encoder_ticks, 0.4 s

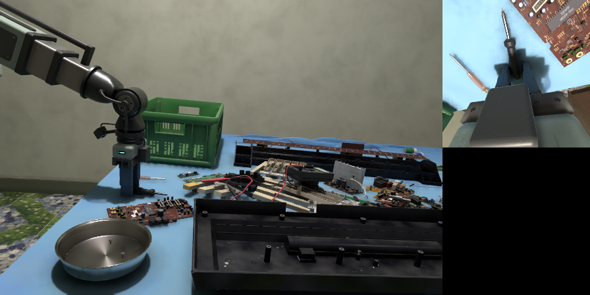R joints 8 68 46 46 0 -68 5, 593 -74 14, 0 0 -100, -22 -98 0, 30. Camera 746 -846 342, 9 96 -26, 99 -7 8
2138,2820,46,46,2051,1275,2100,30

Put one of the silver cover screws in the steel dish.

2138,2831,44,44,2051,1264,2100,28
